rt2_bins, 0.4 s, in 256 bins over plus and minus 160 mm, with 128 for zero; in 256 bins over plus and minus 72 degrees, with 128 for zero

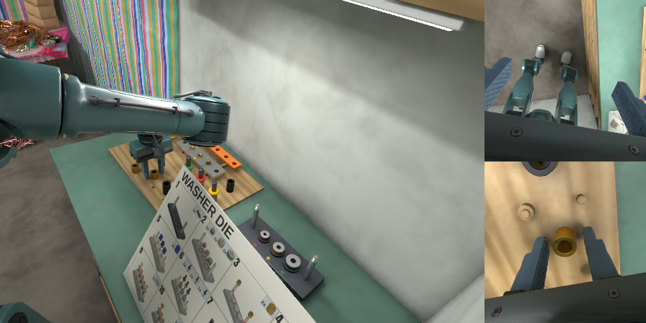R 397 -411 31, 0 0 -100, -43 90 0, 38. L 457 -15 438, 0 0 -100, 0 -100 0, 110. Base. Camera -308 -421 637, 74 -28 -62, -26 -96 12

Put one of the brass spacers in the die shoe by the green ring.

0 128 128 128 128 128 128 219 128 128 128 128 128 128 0 128 128 128
